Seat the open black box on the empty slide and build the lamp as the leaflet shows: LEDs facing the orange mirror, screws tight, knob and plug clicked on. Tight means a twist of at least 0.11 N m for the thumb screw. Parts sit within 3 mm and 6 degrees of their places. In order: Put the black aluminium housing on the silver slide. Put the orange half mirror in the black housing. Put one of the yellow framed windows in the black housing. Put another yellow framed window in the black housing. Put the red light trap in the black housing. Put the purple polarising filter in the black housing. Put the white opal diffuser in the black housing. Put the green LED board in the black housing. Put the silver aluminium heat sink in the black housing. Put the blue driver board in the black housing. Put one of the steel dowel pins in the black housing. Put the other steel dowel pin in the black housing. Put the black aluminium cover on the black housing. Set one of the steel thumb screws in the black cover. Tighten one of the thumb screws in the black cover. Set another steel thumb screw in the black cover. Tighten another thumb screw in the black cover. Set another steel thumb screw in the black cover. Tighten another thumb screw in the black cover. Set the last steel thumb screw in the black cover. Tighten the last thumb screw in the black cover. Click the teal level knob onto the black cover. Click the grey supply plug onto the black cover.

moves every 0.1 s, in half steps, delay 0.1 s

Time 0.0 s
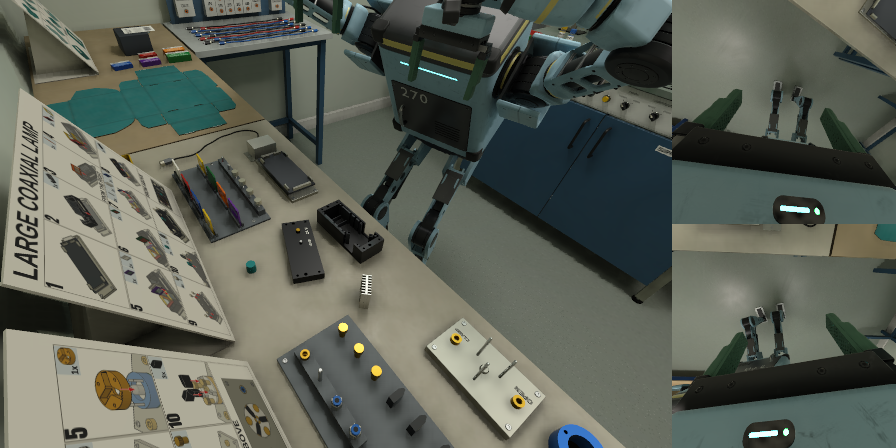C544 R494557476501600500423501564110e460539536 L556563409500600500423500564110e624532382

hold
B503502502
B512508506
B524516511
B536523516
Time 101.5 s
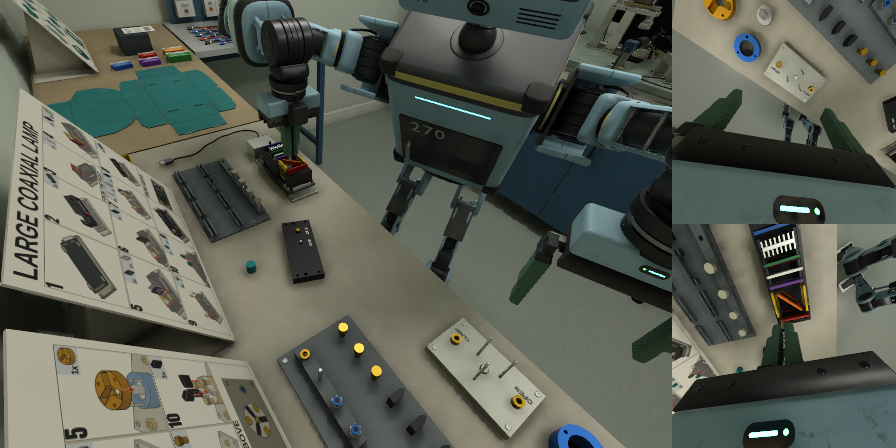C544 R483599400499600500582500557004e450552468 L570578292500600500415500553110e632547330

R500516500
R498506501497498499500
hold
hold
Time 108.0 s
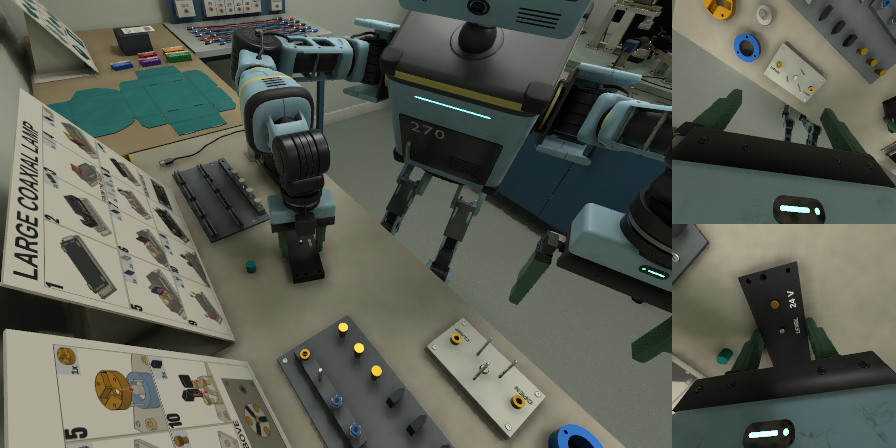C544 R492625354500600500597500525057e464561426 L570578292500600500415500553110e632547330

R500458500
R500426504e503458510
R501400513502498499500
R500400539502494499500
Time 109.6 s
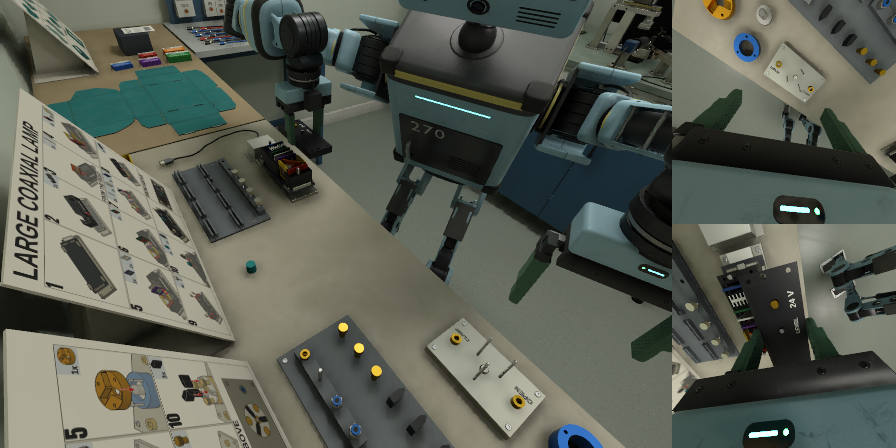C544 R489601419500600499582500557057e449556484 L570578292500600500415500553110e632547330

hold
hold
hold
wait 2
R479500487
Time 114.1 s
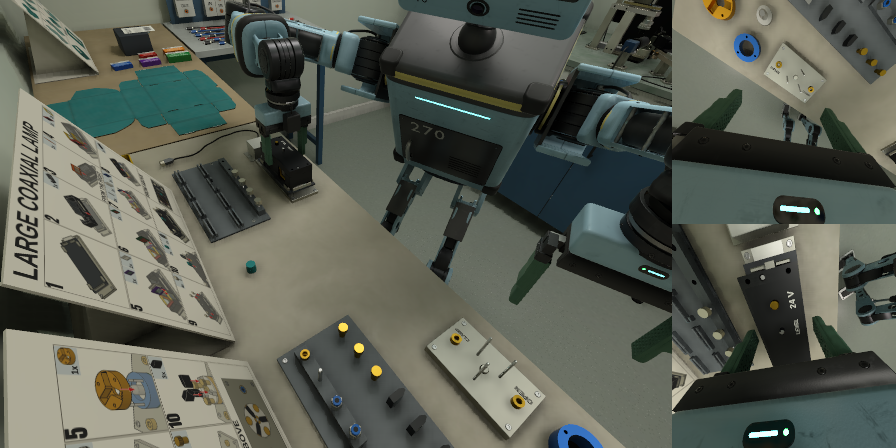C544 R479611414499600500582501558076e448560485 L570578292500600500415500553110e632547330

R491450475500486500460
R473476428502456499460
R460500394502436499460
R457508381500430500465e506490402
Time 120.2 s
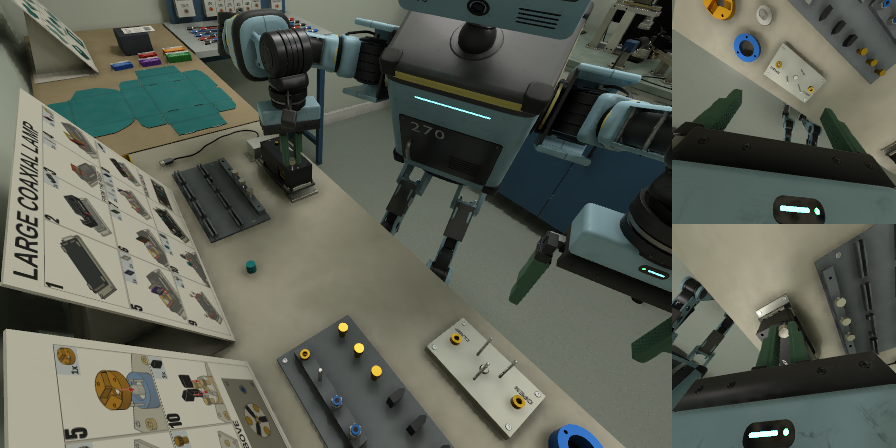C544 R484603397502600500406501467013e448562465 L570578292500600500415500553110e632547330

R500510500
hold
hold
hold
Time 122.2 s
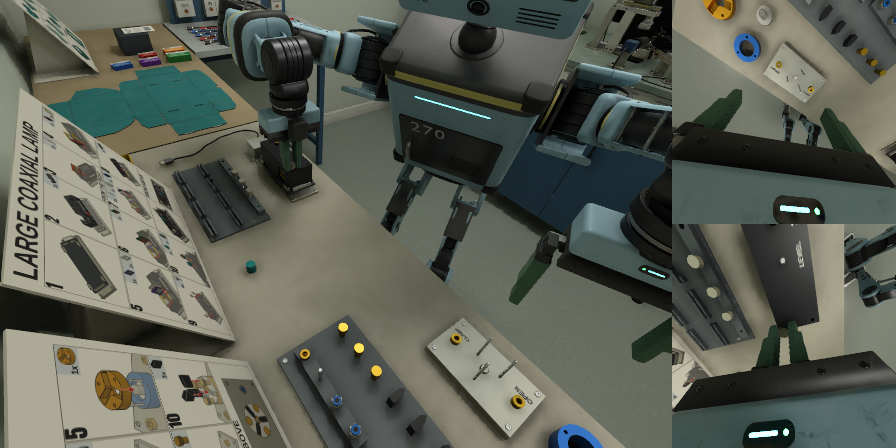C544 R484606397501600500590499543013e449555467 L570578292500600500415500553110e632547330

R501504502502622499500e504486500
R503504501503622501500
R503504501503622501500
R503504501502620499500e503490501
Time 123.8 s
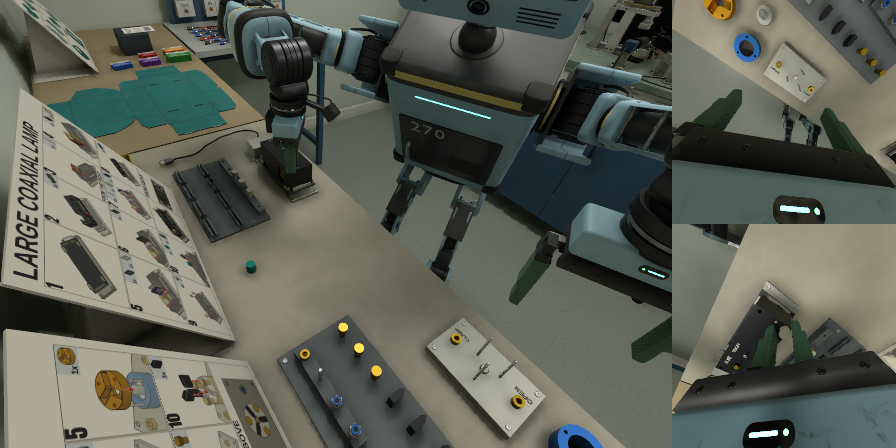C544 R484606398501600501493501400021e450552467 L570578292500600500415500553110e632547330

R500498500500380500500
R500500500500378500500
R502500499499378498500e497510499
R500500500499380498500
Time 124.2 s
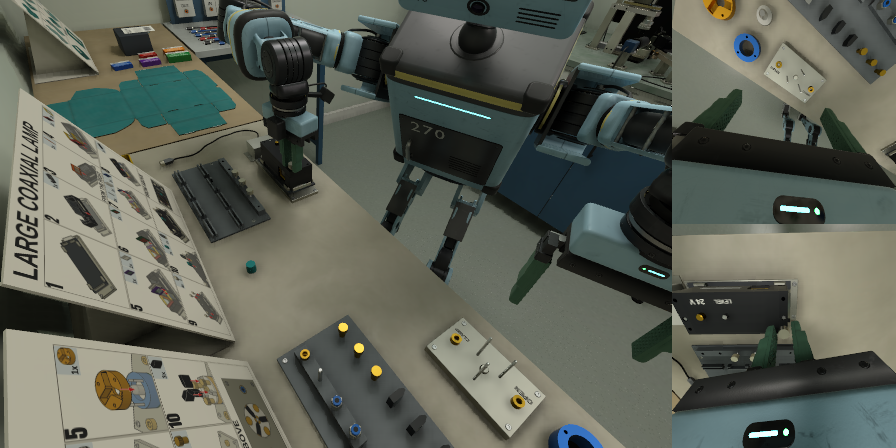C544 R484606397501600501574500432021e449554466 L570578292500600500415500553110e632547330

R500500500500380500500
R500500500500380500500e497508502
R500500500499384498500e499500503
R500500500499388498500
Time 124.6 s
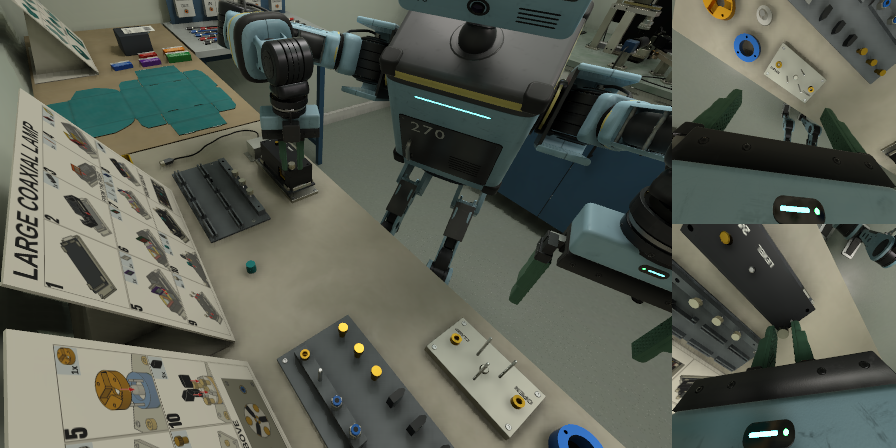C544 R484606397501600501596499526021e449556466 L570578292500600500415500553110e632547330

R500500500499386498500e498506501
R500502500500382500500
R500500500500380500500e500506496
R500500500499380498500
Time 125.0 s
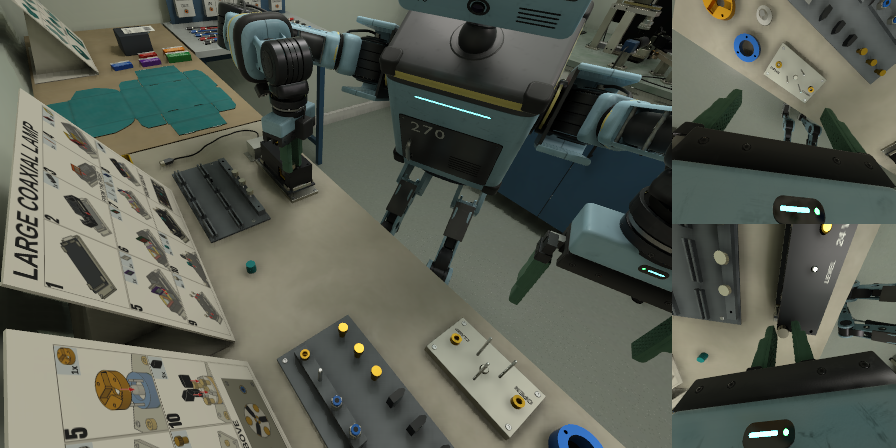C544 R484606397501600501543499590021e449558466 L570578292500600500415500553110e632547330

R500500500499380498500e498508501
R500500500500380500500
R500500500500378500500
R500500500500378500500e500508496
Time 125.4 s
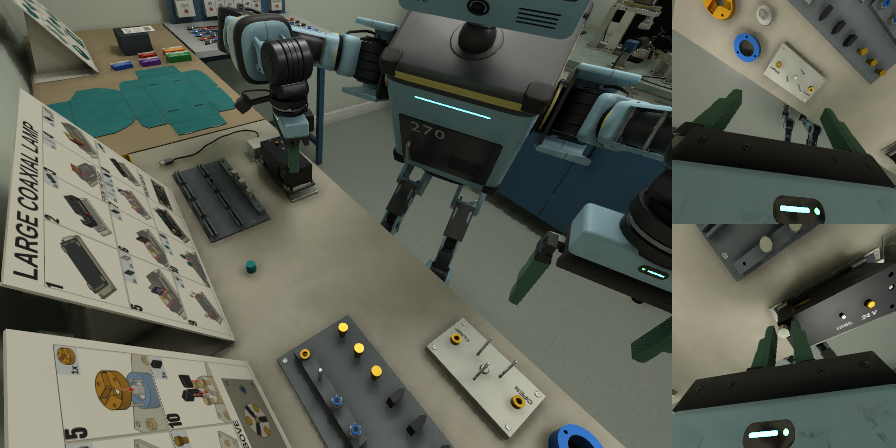C544 R484606397501600500457500590021e448559466 L570578292500600500415500553110e632547330

R500500500499382498500
R500500500499384498500e498508501
R498502501500386500500
R500500500500386500479e499506498
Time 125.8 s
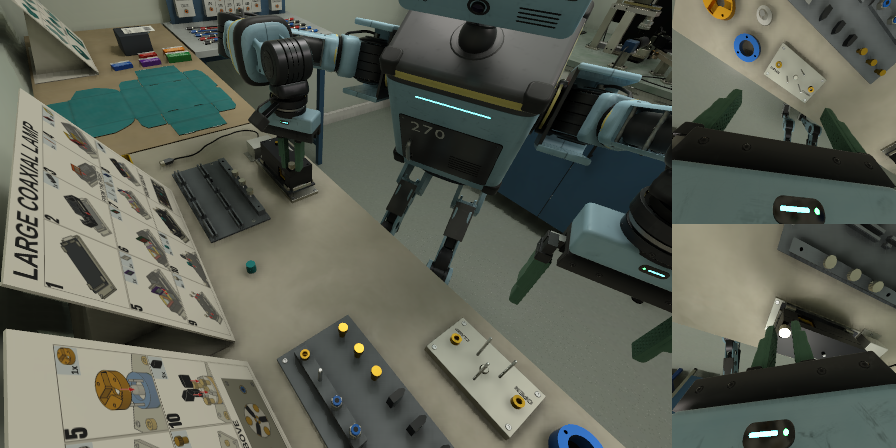C544 R484606397502600500406501534021e448562465 L570578292500600500415500553110e632547330

R500500500500444500500
R500500500500536500500
R502500499500596500500e501492502
R502500499501614502500
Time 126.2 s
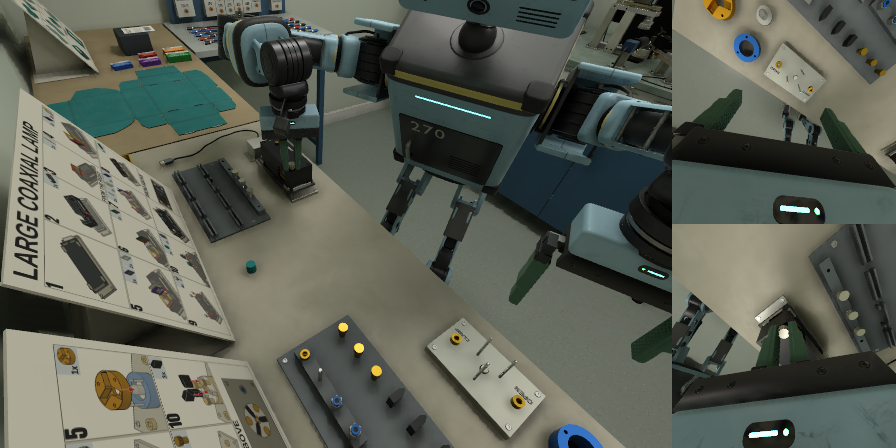C544 R484606397501600500401501490013e448562465 L570578292500600500415500553110e632547330

R502500499501616502500
R500500500500618500500e502488503
R500500500500620500500
R500500500500620500500
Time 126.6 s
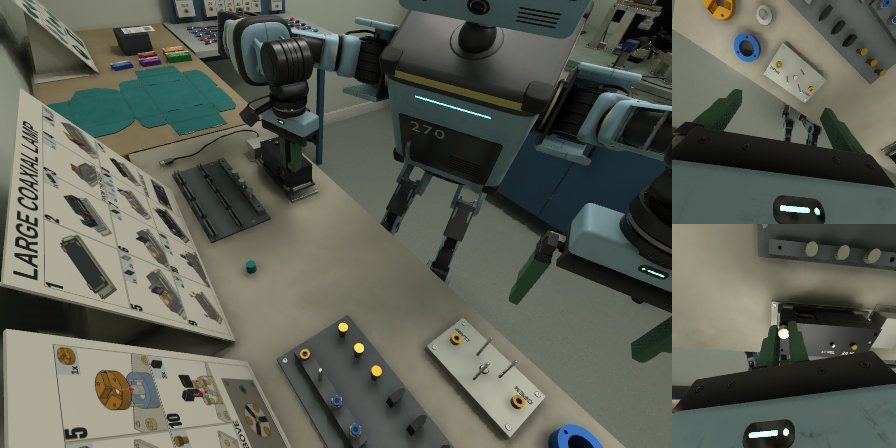C544 R484606397501600500427500569013e448560466 L570578292500600500415500553110e632547330

R500500500500620500500e502488503
R501500502501622502500
R501500502501622502500
R501500502500620500500e503490501
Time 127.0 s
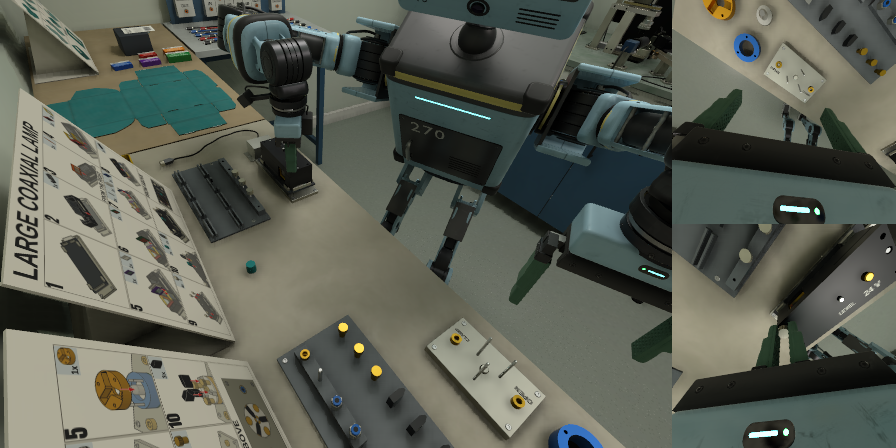C544 R484606397501600500509500600013e448558466 L570578292500600500415500553110e632547330

R501500502502620499500
R501500502502620499500e503488501
R501500502503620501500
R501500502503622501500
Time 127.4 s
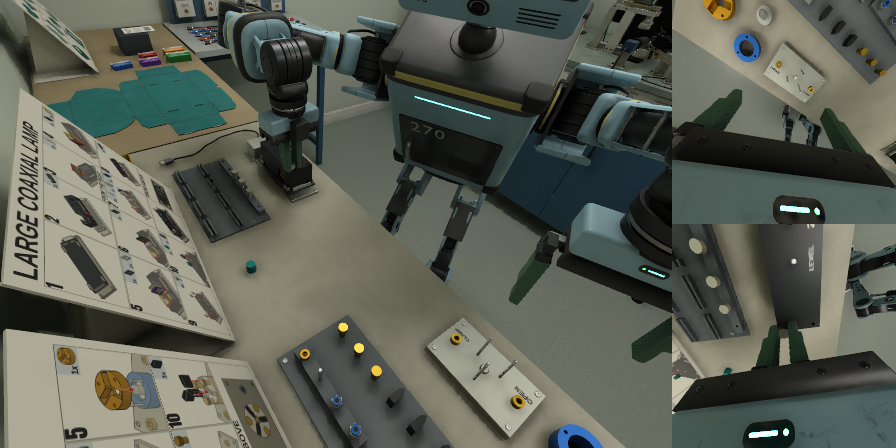C544 R484606397501600500583499556013e449556467 L570578292500600500415500553110e632547330

R501498502501622502500e503488501
R503498501500620500500
R503500501500620500500e504484502
R503500501502620499500
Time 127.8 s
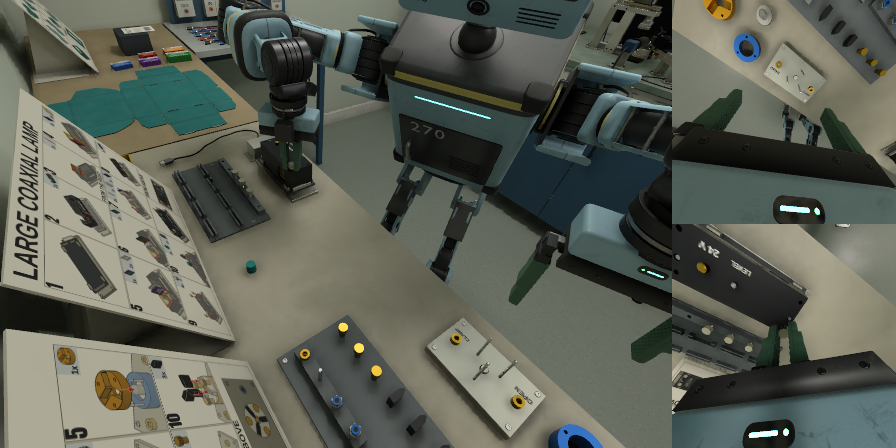C544 R484606397501600500595499469013e449554467 L570578292500600500415500553110e632547330

R503500501502620499500
R503500501503620501500e504484500
R503498501503622501500
R503498501503622501500
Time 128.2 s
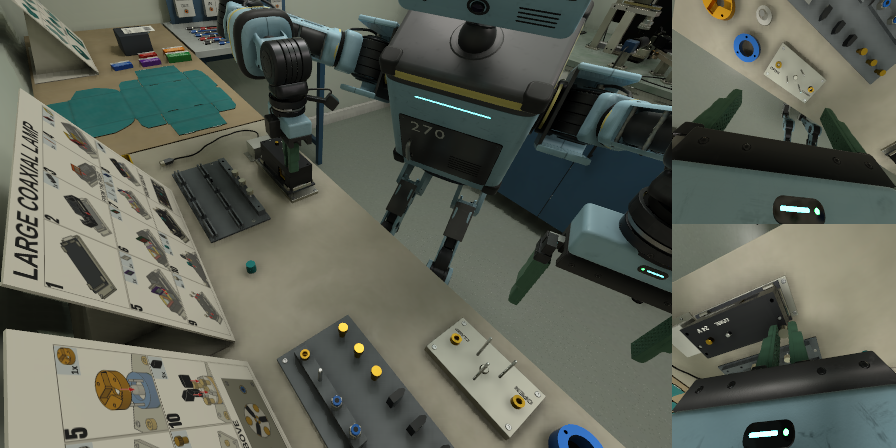C544 R484606397501600500536500407013e450551467 L569578292500600500415500553110e632547330

R503498501500620500500e505482501
R503498501500620500500
R503500501500598500500
R503500501502552499500
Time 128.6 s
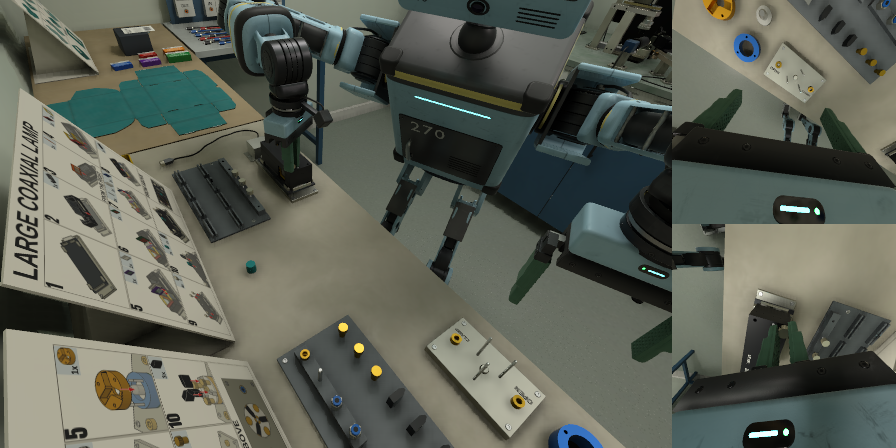C544 R484606397501600500449500414013e451548468 L570578292500600500415500553110e632547330

hold
hold
R503498501500450500510
R503498501500400500508e498508497
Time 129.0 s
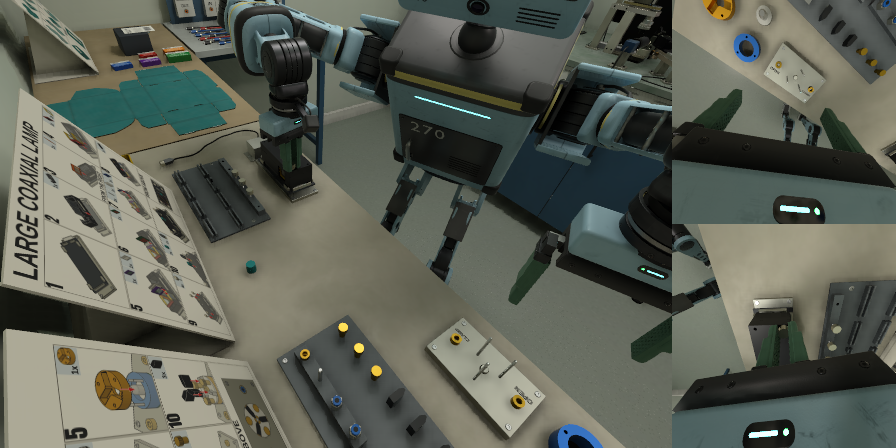C544 R484606397501600500430501428013e451548468 L570578292500600500415500553110e632547330

R500500500500380500500
R499500498500380500500
R500502500501380497500e498510497
R500500500500380500500
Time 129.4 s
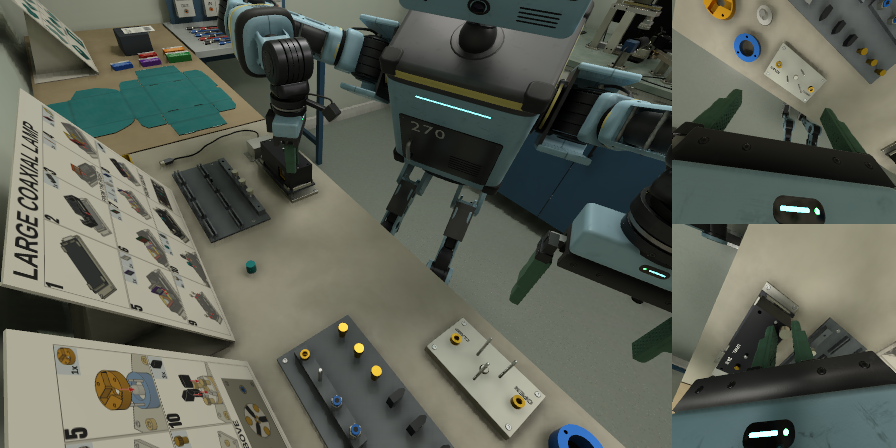C544 R484606397501600500492500400021e450550467 L570578292500600500415500553110e632547330

R500500500500380500500
R500500500499380498500
R498500501499380498500e498508501
R500500500499382498500
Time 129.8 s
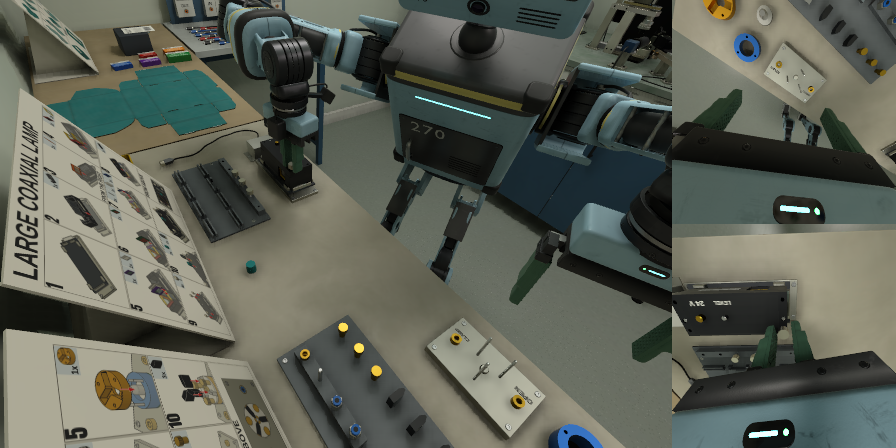C544 R484606397501600501573500431021e449553467 L570578292500600500415500553110e632547330

R500500500500382500500
R500500500500380500500
R500500500499380498500e498506501
R500500500499380498500
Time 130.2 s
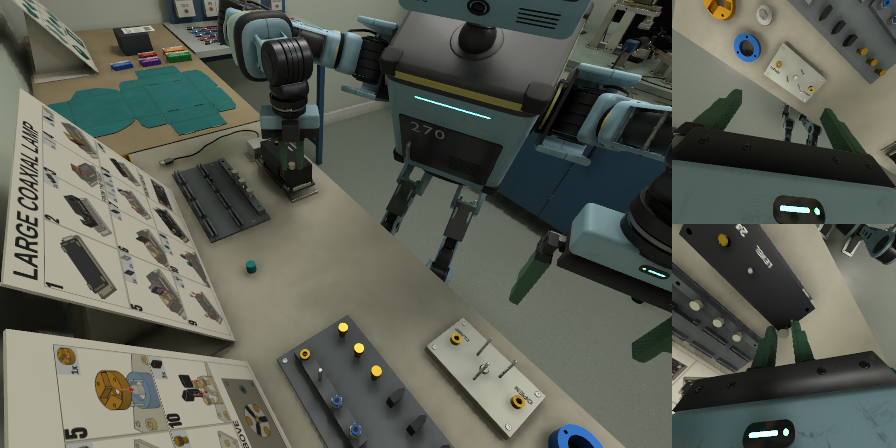C544 R484606398501600501597499524021e449556466 L570578292500600500415500553110e632547330

R500500500497380499500
R500500500500380500500
R500500500500382500500e500506496
R500500500499382498500
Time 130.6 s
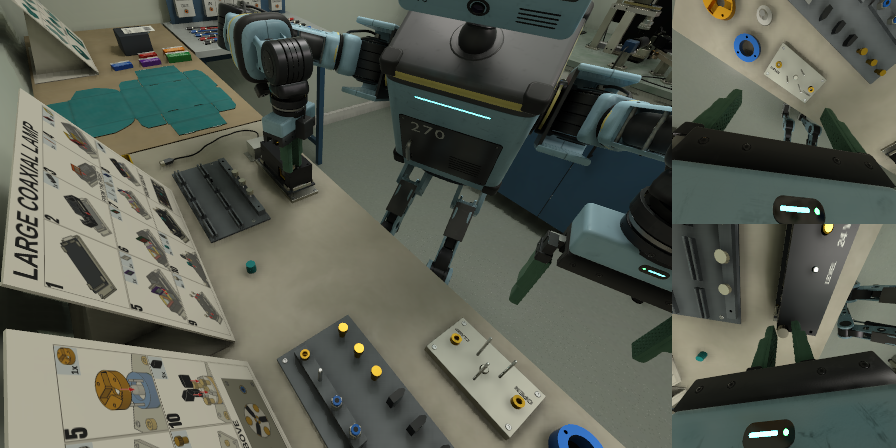C544 R484606398501600500552499585021e448558466 L570578292500600500415500553110e632547330

R500500500499380498500
R500502500500380500500e499506498
R500502500500380500500
R500498500500380500500
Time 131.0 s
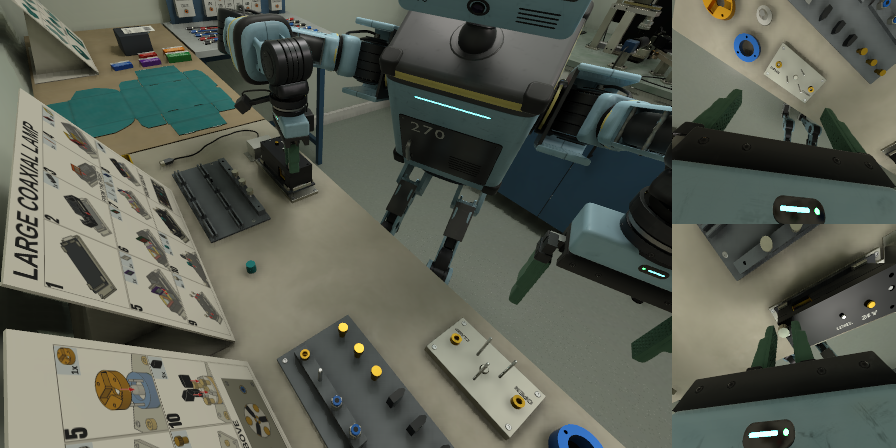C544 R484606397501600500467500594021e448560466 L570578292500600500415500553110e632547330

R500500500500380500500e499506498
R500500500500380500500
R500500500500380500500
R500500500500398500479
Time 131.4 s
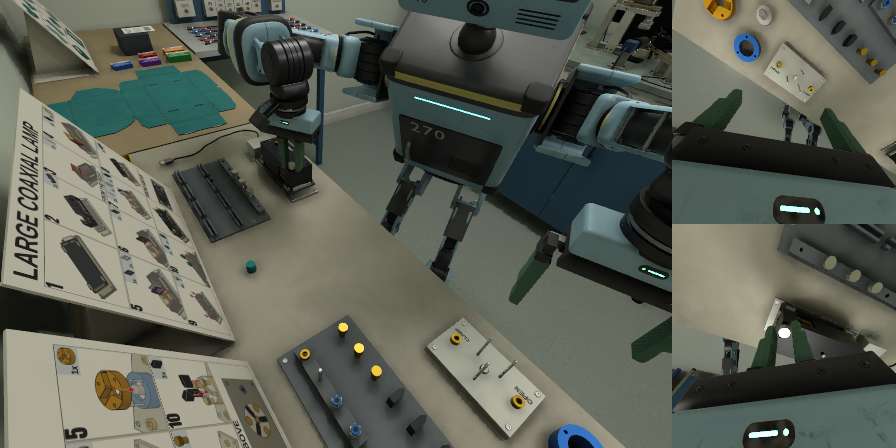C544 R484606398501600500403501522021e448561465 L570578292500600500415500553110e632547330

R500500500500478500500e500500500
R500500500500564500500
R502500499500606500500e500490504
R502500499500616500500
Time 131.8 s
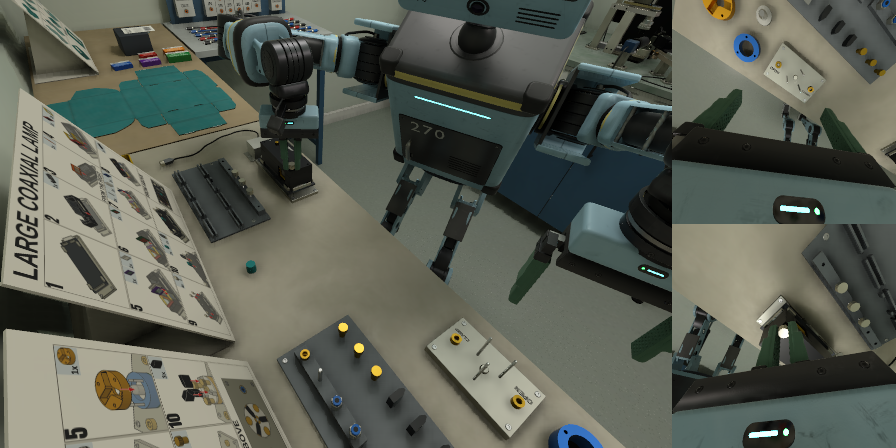C544 R484606397501600500400501503013e448562465 L569578292500600500415500553110e632547330

R500500500500618500500e503488501
R500500500500620500500
R500500500500620500500
R500500500501620502500e501490502
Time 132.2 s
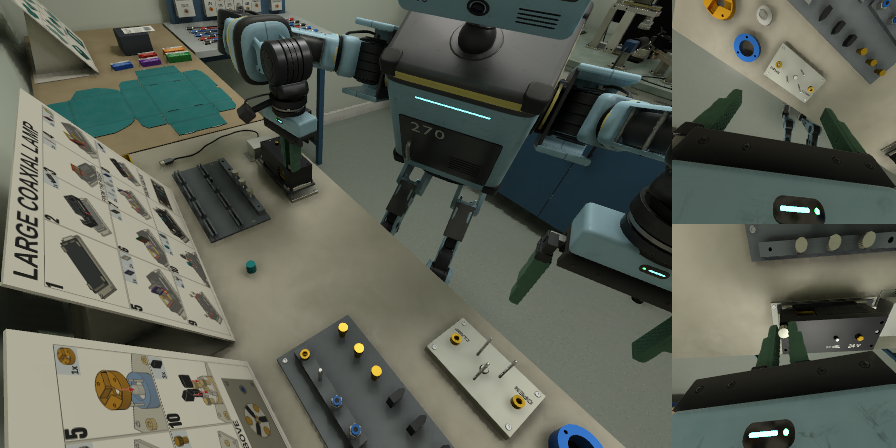C544 R484606397501600500438501579013e448560466 L570578292500600500415500553110e632547330

R501500502501620502500
R501500502501622502500e503486501
R501500502502622499500
R501500502502620499500
